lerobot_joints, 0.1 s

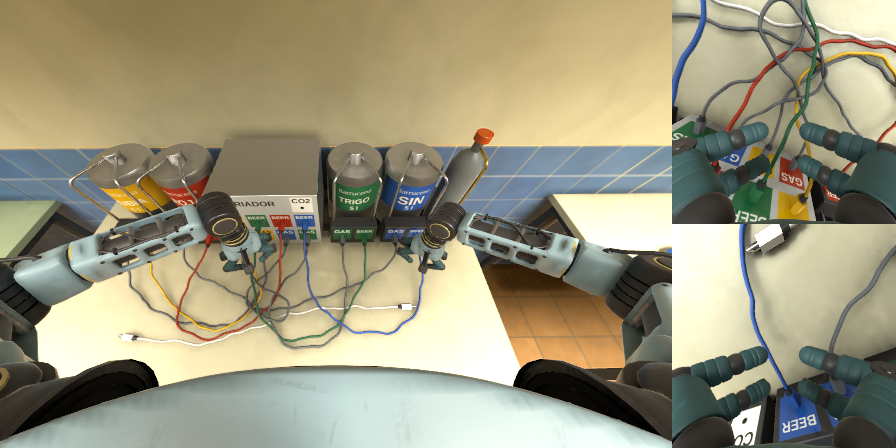R joints 51 57 -82 104 61 -70 -15, 418 -251 78, 3 -1 -100, 41 91 0, 26, tips 19 -21 109, 19 21 109, -19 21 109, -19 -21 109. L joints 47 61 -70 119 61 -83 -6, 388 227 145, 3 1 -100, -46 89 -1, 26, tips 18 21 109, 19 -21 109, -19 -21 109, -19 21 109. Torso joints 868. Base. Head 0 56. Camera 124 0 716, 56 0 -83, 0 -100 0
{"right_j1.pos": 51.3, "right_j2.pos": 56.7, "right_j3.pos": -82.5, "right_j4.pos": 103.5, "right_j5.pos": 61.2, "right_j6.pos": -70.3, "right_j7.pos": -15.4, "right_grip.pos": 23, "right_thumb_x.pos": 18.5, "right_thumb_y.pos": -21.2, "right_thumb_z.pos": 108.9, "right_index_x.pos": 18.6, "right_index_y.pos": 20.8, "right_index_z.pos": 108.7, "right_middle_x.pos": -18.6, "right_middle_y.pos": 21.0, "right_middle_z.pos": 109.1, "right_ring_x.pos": -18.6, "right_ring_y.pos": -21.1, "right_ring_z.pos": 109.0, "left_j1.pos": 46.6, "left_j2.pos": 60.5, "left_j3.pos": -70.3, "left_j4.pos": 118.9, "left_j5.pos": 61.3, "left_j6.pos": -82.7, "left_j7.pos": -6.0, "left_grip.pos": 23, "left_thumb_x.pos": 18.5, "left_thumb_y.pos": 20.9, "left_thumb_z.pos": 109.0, "left_index_x.pos": 18.6, "left_index_y.pos": -21.2, "left_index_z.pos": 108.9, "left_middle_x.pos": -18.6, "left_middle_y.pos": -21.4, "left_middle_z.pos": 109.0, "left_ring_x.pos": -18.6, "left_ring_y.pos": 21.0, "left_ring_z.pos": 109.2, "t1.pos": 867.6, "forward.pos": 0.0, "left.pos": 0.0, "turn_left.pos": 0.0, "pan.pos": 0.0, "tilt.pos": 56.0}

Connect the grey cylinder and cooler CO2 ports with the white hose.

{"right_j1.pos": 49.4, "right_j2.pos": 57.4, "right_j3.pos": -81.7, "right_j4.pos": 107.1, "right_j5.pos": 59.8, "right_j6.pos": -71.4, "right_j7.pos": -0.3, "right_grip.pos": 23, "right_thumb_x.pos": 18.5, "right_thumb_y.pos": -21.9, "right_thumb_z.pos": 109.3, "right_index_x.pos": 18.6, "right_index_y.pos": 20.7, "right_index_z.pos": 108.8, "right_middle_x.pos": -18.6, "right_middle_y.pos": 20.7, "right_middle_z.pos": 109.0, "right_ring_x.pos": -18.6, "right_ring_y.pos": -21.0, "right_ring_z.pos": 109.6, "left_j1.pos": 40.3, "left_j2.pos": 74.5, "left_j3.pos": -69.2, "left_j4.pos": 122.5, "left_j5.pos": 62.9, "left_j6.pos": -73.7, "left_j7.pos": -1.8, "left_grip.pos": 23, "left_thumb_x.pos": 18.5, "left_thumb_y.pos": 20.7, "left_thumb_z.pos": 108.9, "left_index_x.pos": 18.6, "left_index_y.pos": -21.1, "left_index_z.pos": 109.0, "left_middle_x.pos": -18.6, "left_middle_y.pos": -21.2, "left_middle_z.pos": 108.9, "left_ring_x.pos": -18.6, "left_ring_y.pos": 21.2, "left_ring_z.pos": 108.5, "t1.pos": 867.5, "forward.pos": 0.0, "left.pos": 0.0, "turn_left.pos": 0.0, "pan.pos": 0.0, "tilt.pos": 56.0}
